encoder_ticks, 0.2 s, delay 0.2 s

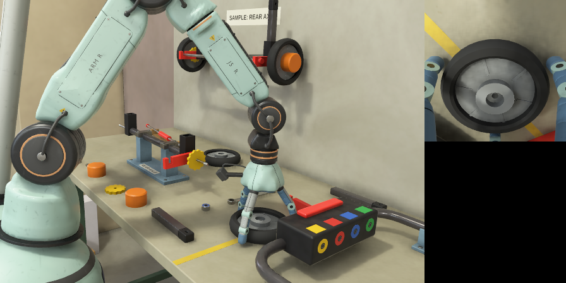R joints 29 16 117 8 37 -55, 351 -202 18, 0 -1 -100, 94 34 0, 142, tips 0 -82 147, 71 41 147, -71 41 147. Torso joints 157. Base. Camera -231 -784 422, 58 77 -25, 80 -60 2
2373,2232,3377,2143,2472,1426,142,0,-82,147,71,41,147,-71,41,147,157,0,0,2048

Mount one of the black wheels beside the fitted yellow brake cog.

2373,2233,3377,2143,2472,1426,118,0,-50,151,30,17,149,-30,17,149,157,0,0,2048
